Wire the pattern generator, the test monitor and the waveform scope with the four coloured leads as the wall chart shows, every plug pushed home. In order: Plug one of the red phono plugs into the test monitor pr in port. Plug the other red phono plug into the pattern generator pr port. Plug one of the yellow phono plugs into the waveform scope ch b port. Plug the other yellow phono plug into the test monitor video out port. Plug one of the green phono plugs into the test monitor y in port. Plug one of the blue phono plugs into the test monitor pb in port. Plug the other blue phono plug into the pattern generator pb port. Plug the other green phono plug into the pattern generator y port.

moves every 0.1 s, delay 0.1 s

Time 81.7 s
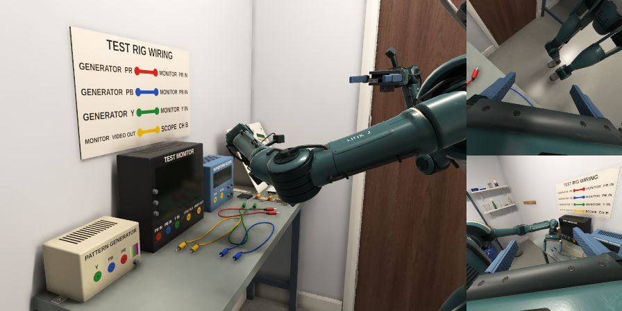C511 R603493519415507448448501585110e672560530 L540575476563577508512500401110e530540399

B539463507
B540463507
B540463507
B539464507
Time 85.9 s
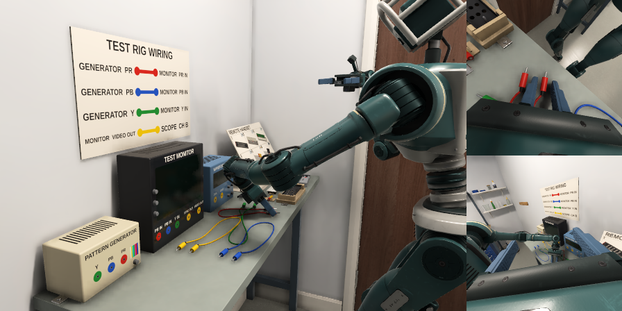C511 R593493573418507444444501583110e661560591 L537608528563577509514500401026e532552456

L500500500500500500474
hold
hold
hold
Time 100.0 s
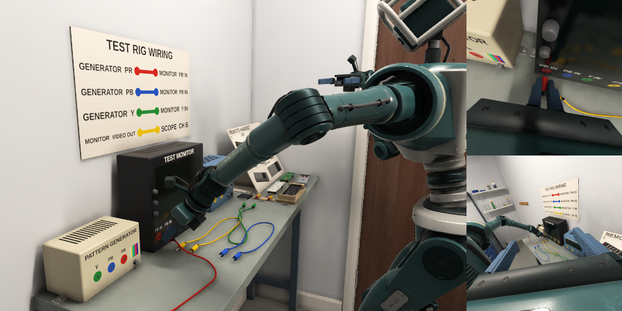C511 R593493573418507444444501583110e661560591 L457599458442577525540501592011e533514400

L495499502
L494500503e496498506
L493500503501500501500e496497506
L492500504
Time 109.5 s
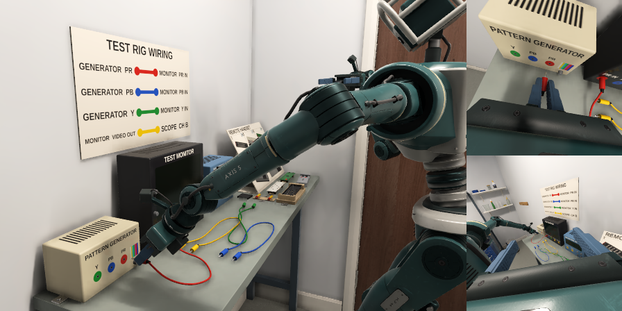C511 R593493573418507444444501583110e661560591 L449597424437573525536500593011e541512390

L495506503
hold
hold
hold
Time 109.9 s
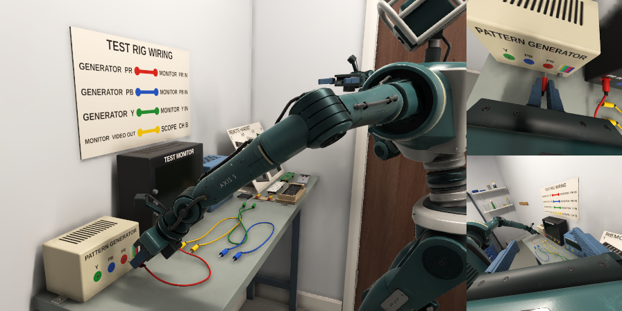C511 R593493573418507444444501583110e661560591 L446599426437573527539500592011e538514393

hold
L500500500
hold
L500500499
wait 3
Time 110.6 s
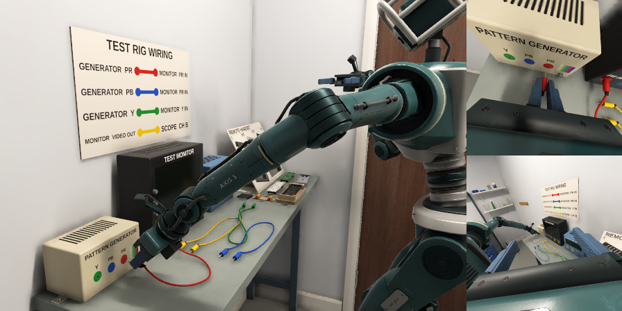C511 R593493573418507444444501583110e661560591 L446599425437573527539500592011e538514393

L499500501500501500500
L498499502
L497498504
L496499503
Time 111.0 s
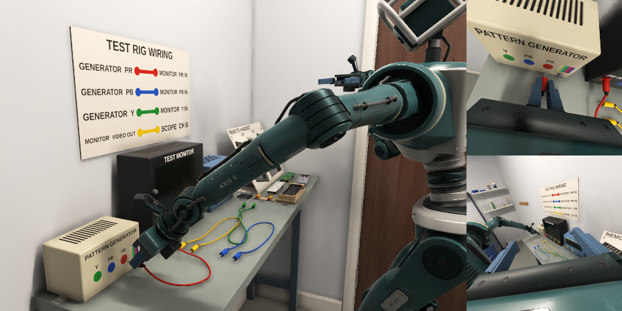C511 R593493573418507444444501583110e661560591 L446599426438573527540500592011e538514394

L495500503
L495500503
L495500502
L495500501
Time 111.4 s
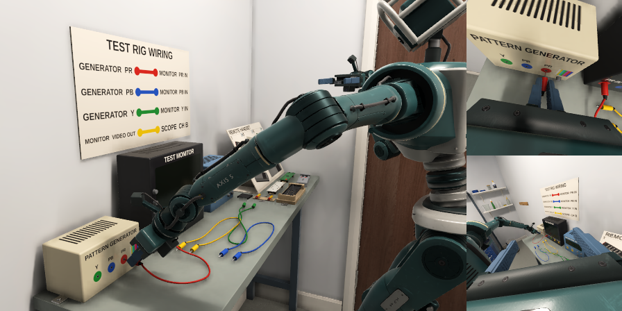C511 R593493573418507444444501583110e661560591 L444599427438573527540500592011e537515395

L495500502
L494500503
L493501503
L493501503
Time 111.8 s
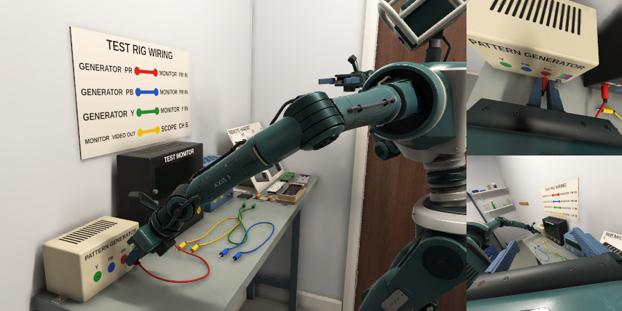C511 R593493573418507444444501583110e661560591 L442599428438573527540500592011e536516396

L492501503
L491501504500500501500
L490501504
L489500505
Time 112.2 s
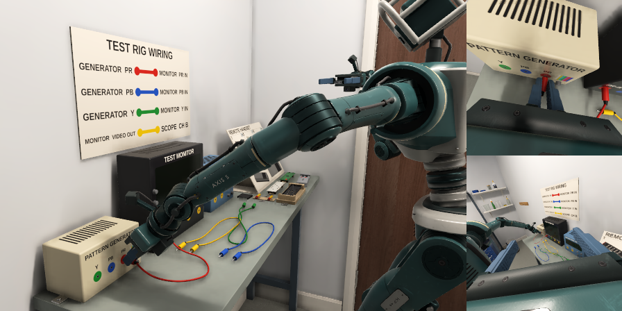C511 R594493573418507444444501583110e661560591 L441599428438574527541500591011e535517397

L487500506
L485500507
L499501500500500501500
L500500500501500502500
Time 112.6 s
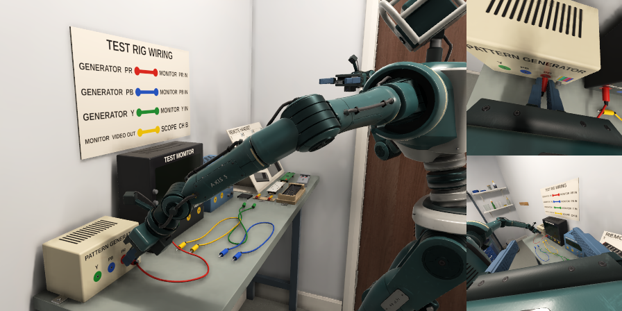C511 R594493573418507444444500583110e661560591 L441599428440575527541500591011e535517399

hold
hold
hold
hold
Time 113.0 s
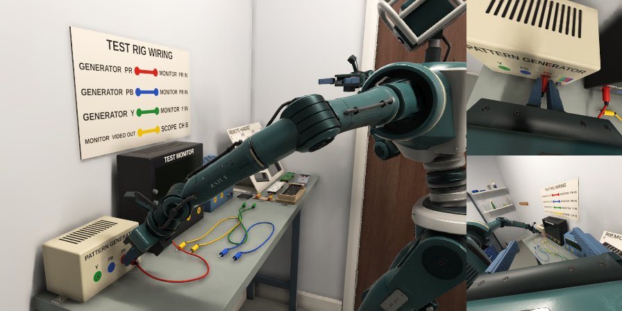C511 R593493573418507444444501583110e661560591 L441599428439574528541500591011e535517398

L498499502500499502500
L497499503
L494499503
L492499504
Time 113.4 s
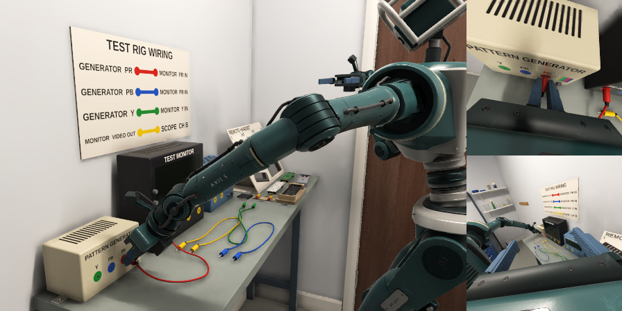C511 R593493573418507444444501583110e661560591 L441599428438574527540501591011e535517398

L490499504
L488499505
L486499506
L484499507
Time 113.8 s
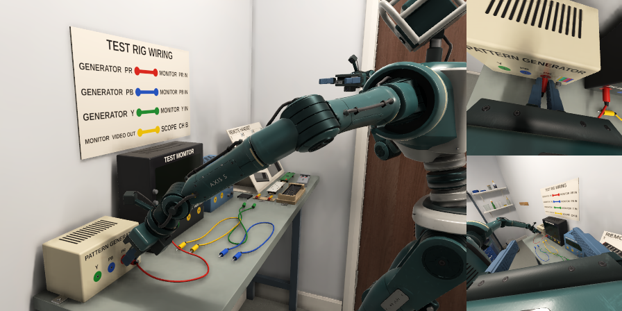C511 R594493573418507444444500583110e661560591 L441599428440575527541500591011e535517399

L482499508
L481499508
L482499508
L498503500500500500500
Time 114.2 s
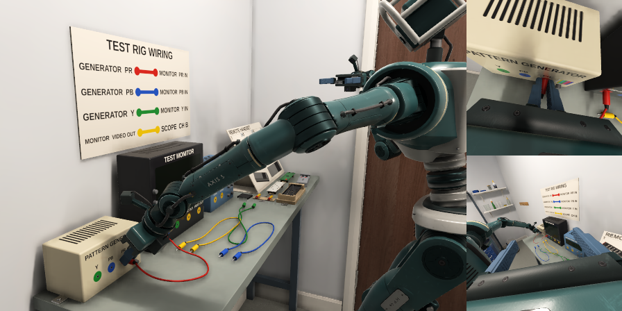C511 R594493573418507444444500583110e661560591 L439599429440576527541500591011e534518400

hold
hold
hold
hold
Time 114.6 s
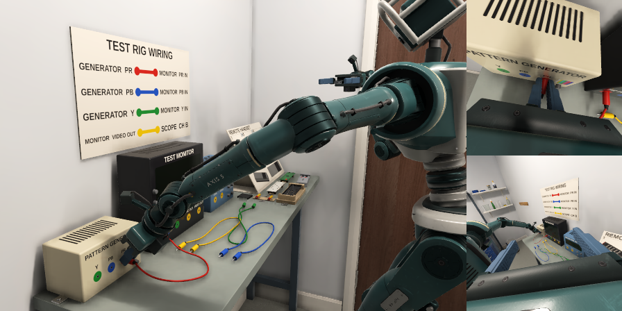C511 R594493573417507444444501583110e661560591 L439599429441576527540499591011e534518399

hold
L498502501499501500510
L498502500499501500509
hold
hold
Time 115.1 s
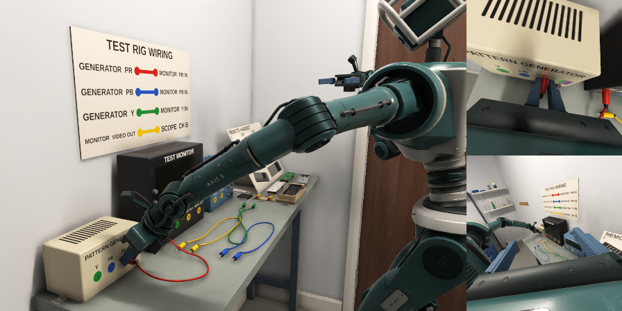C511 R593493573418507444444501583110e661560591 L440599429441576527541500591019e534518399

L500503497
L503503495
L508504495
L512503495
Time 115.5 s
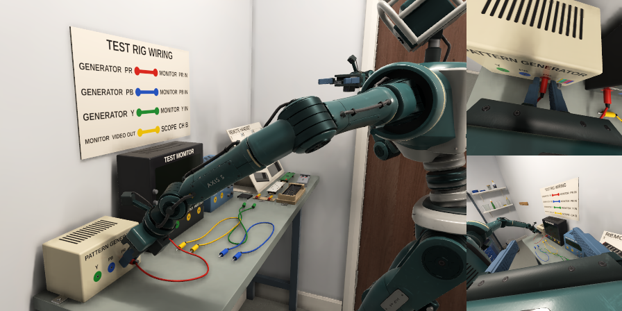C511 R593493573418507444444501583110e661560591 L440600429441576527541500591020e534518399

L513503496
L512503496
L509502497
L507502497
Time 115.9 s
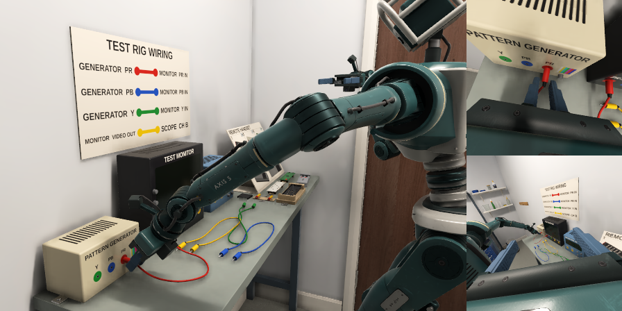C511 R593493573418507444444501583110e661560591 L445601427441576527541500591020e537516395

L504502498
L502501499
hold
hold
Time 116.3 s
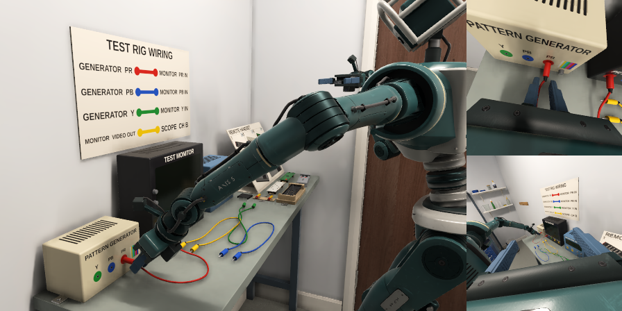C511 R593493573418507444444501583110e661560591 L447602426441576527541500591020e538515394

L500500500501500500488
hold
L500500500500500500500
hold
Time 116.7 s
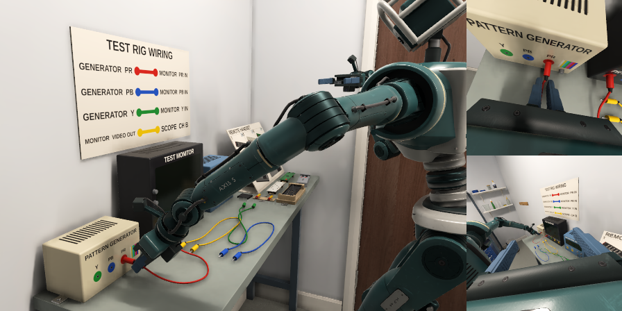C511 R593493573418507444444501583110e661560591 L447602426441576527541500591007e538515394

hold
hold
L499500501
L497500502
L495500502
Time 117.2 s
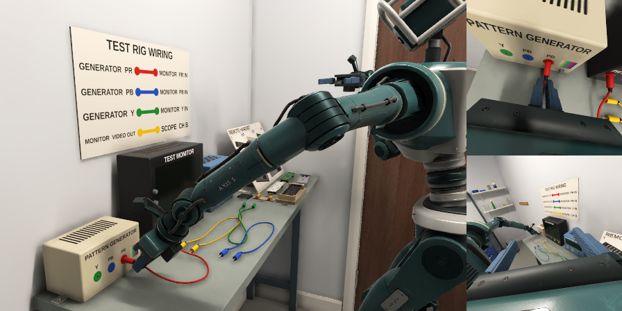C511 R593493573418507444444501583110e661560591 L447602426441576527541500591007e538515394

L494499503
L492499504
L491499504
L490499504
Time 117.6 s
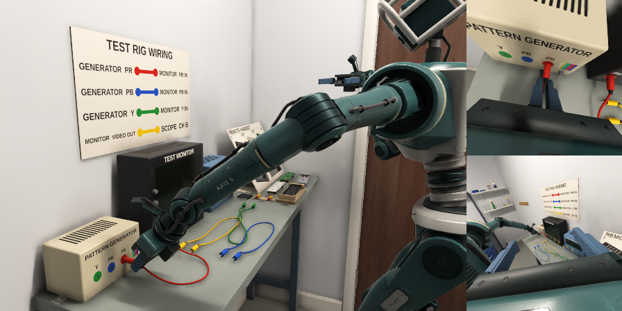C511 R593493573418507444444501583110e661560591 L446602426442577527541500591008e537516395

L489498505
L487498506
L485498507
L484497508
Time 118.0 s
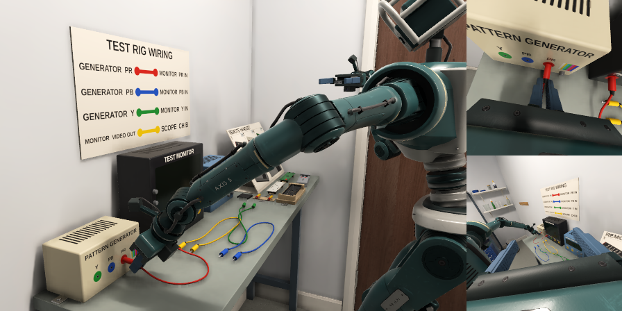C511 R594493573418507444444501583110e661560591 L445602426443578526542500591008e536517396

L482496509
L481496509
L482496509
L482495509502498504497
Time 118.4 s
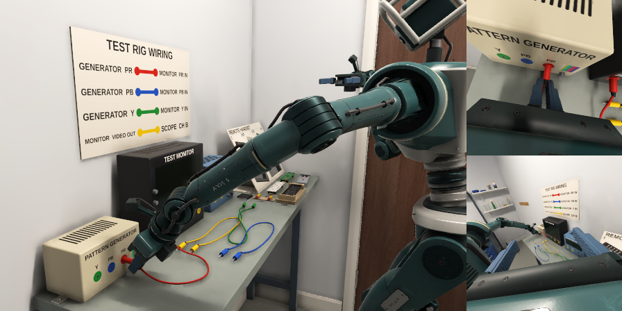C511 R594493573418507444444500583110e661560591 L445603426444579526542500591008e535518398

L482495509502498504507
hold
L499502501500500500500
hold
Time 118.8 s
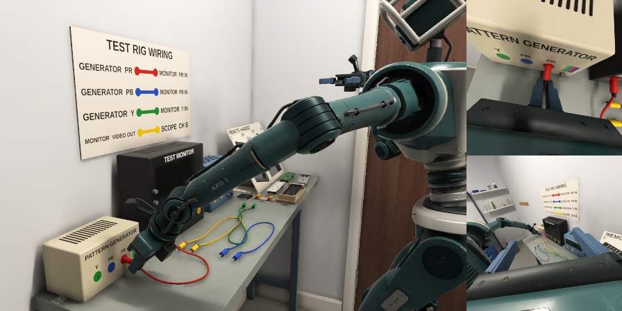C511 R594493573418507444444500583110e661560591 L444603427445579526542500591007e535518398

hold
hold
L497501502
hold
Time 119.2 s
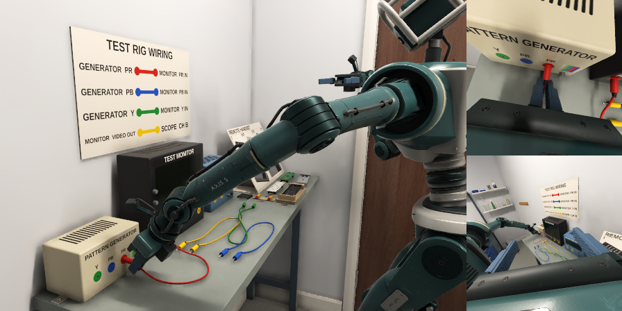C511 R593493573417507444444501583110e661560591 L445603427445579526542500591007e535518398

L500501500500500500500
hold
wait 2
L500501500500500500523
hold
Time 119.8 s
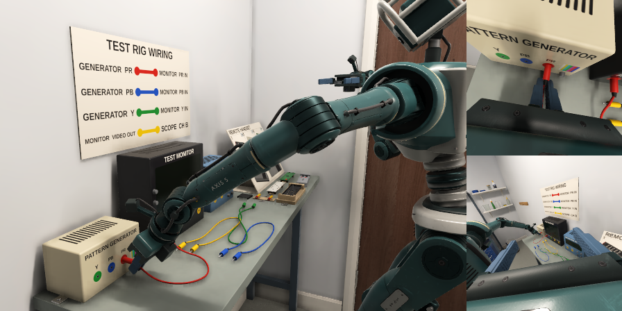C511 R593493573418507444444501583110e661560591 L445603427445579526542500591007e535517398

hold
hold
hold
hold
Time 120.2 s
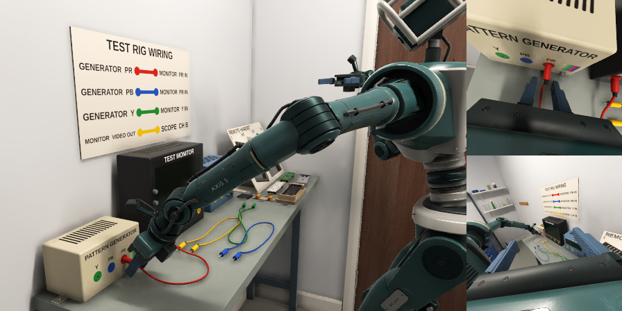C511 R593493573418507444444501583110e661560591 L445604427445579526542500591030e535518398

L500499499
L503495498
L507489497500499500500
L513482499500496500500
L518479503500493499500
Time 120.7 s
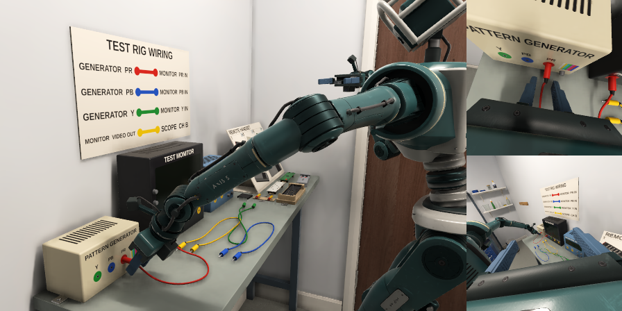C511 R593493573418507444444501583110e661560591 L446602426445579525542500591030e537516396

L518483509500490499500
L514490514500487500500
L510494518500485500500
L509495519500484500500
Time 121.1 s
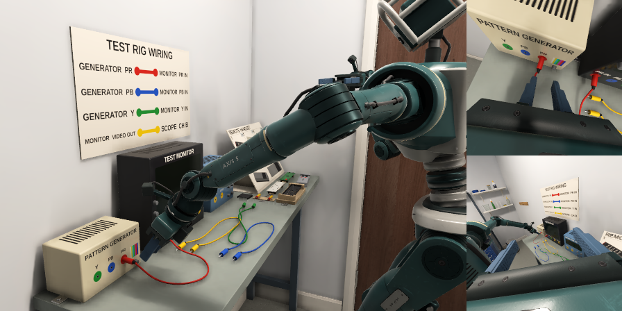C511 R593493573418507444444501583110e661560591 L453595429443580518529500596030e542512390

L510497524500479500500
L512498530500473500500
L512500534500470500500
L512501535500470499500e473507536
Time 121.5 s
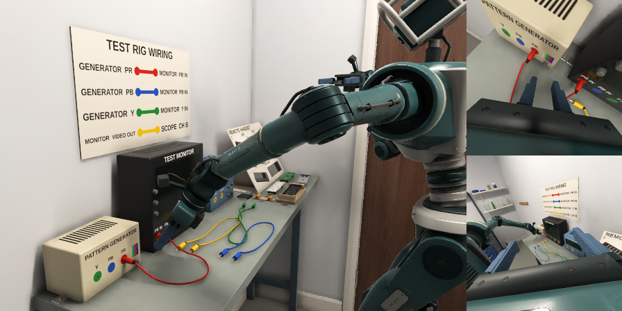C511 R593493573418507444444501583110e661560591 L458593439440580500500500600030e538513394

L513502535500470499500e473505541
L513501536500470500500
L514502534500473500500
L513502531500477499500
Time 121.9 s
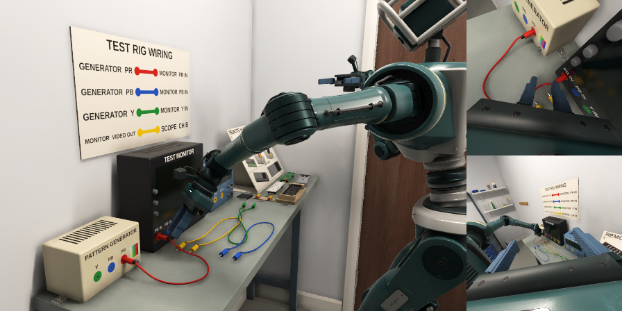C511 R593493573418507444444501583110e661560591 L463594454446580475458500591030e527516410

L510501525500482499500
L508501519500488499500
L504501510500494500500
L502500503
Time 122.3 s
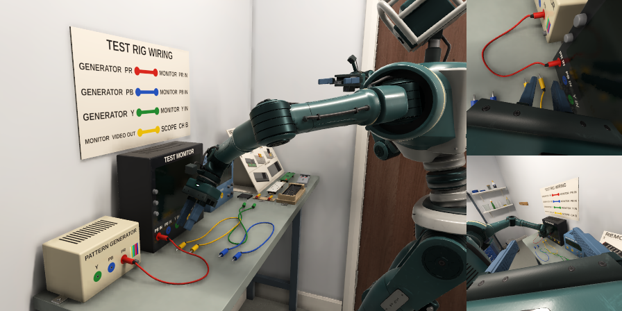C511 R593493573418507444444501583110e661560591 L467594466456581462435500576030e522519425

L500500500
hold
L499501500500500500503
L497505498499499501500
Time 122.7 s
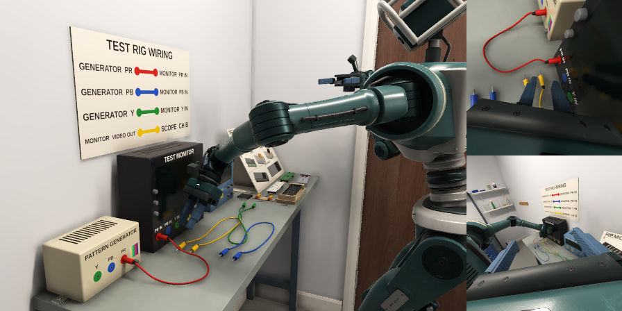C511 R593493573418507444444501583110e661560591 L468594467456581461434500575030e522520426

L495512496498498503500
L494519495496497505500
L495524496495497505500
L497522497
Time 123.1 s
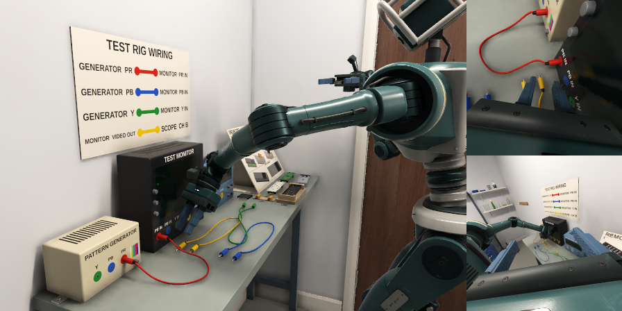C511 R593493573418507444444501583110e661560591 L466599465454578457431500573033e521522429

L499517499499500502500
L500511500
L500507500500500500500
hold
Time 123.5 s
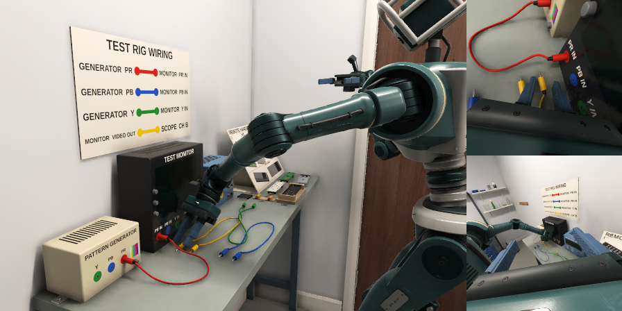C511 R593493573418507444444501583110e661560591 L465606465452575454431499572033e522527432

hold
hold
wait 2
L499500501
hold
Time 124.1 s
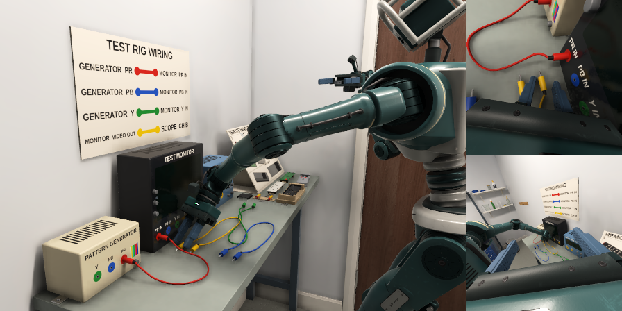C511 R593493573418507444444501583110e661560591 L465607464453575454430500572033e522527433

hold
hold
L500500500500500500467
hold
hold
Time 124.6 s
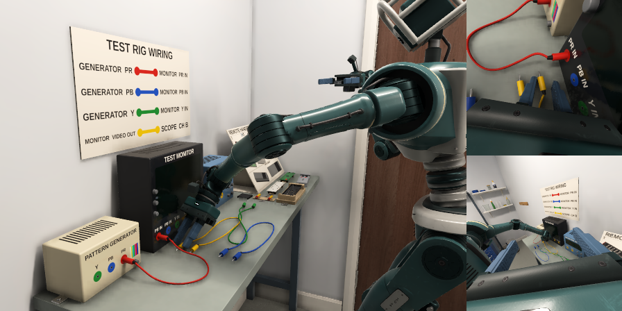C511 R593493573418507444444501583110e661560591 L465607465453575454430500572026e522527433

hold
hold
hold
L501500500
L502499502
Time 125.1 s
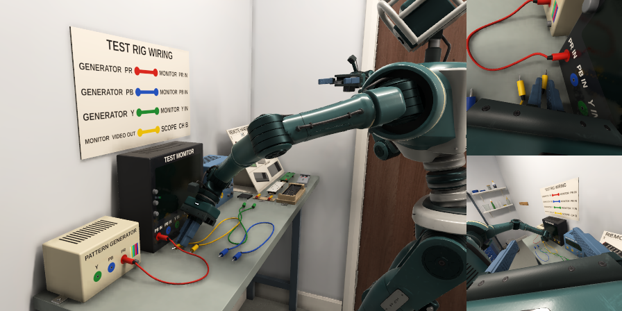C511 R593493573418507444444501583110e661560591 L465607465453575454430500572011e522527433

L503498503e498496504
L505496506e498495504
L506489506
L504478503500501500500
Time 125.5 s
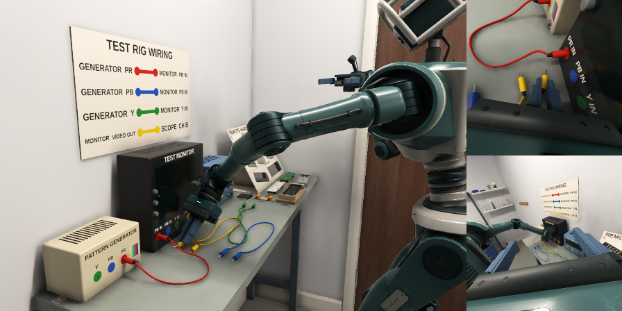C511 R593493573418507444444501583110e661560591 L467606466452575454430500572011e521526434

L502465502500504500500
L503454505500509500500
L510448511499512500500
L518447519499515500500e502477482
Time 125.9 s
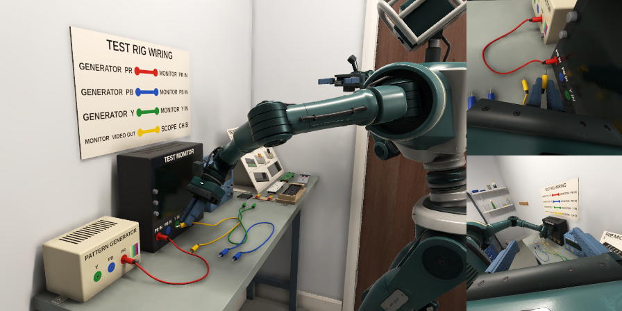C511 R593493573418507444444501583110e661560591 L468590468448575459437499578011e521520428

L526450526500517500500e501479490
L533456531500518500500
L538465537499518499500
L541476542499519499500
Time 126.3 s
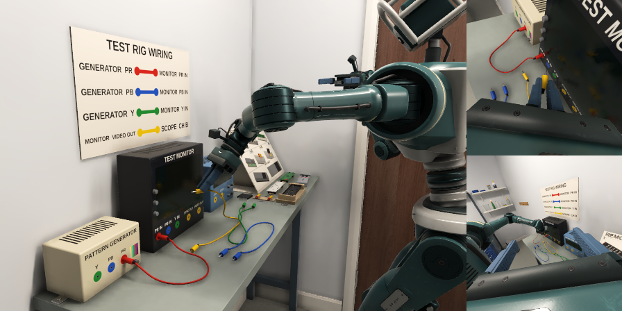C511 R593493573418507444444501583110e661560591 L480570480440575473459499591011e522512422

L542491546500519500500e494497523
L540509548500520500500e494503531
Re500500500 L535525548500520500500e494509534
L530536546500520499500e496515533
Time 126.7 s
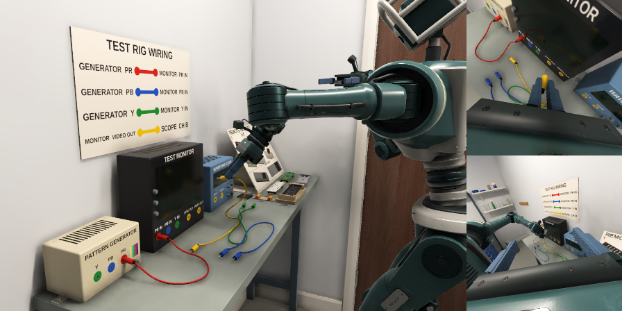C511 R593493573418507444444501583110e661560590 L497568499434575490486501599011e520511431

L526541546500520499500e499520535
L521538550500519500500e501519538
L515533555501518500500e503517539
L505526560501518500500e505513539
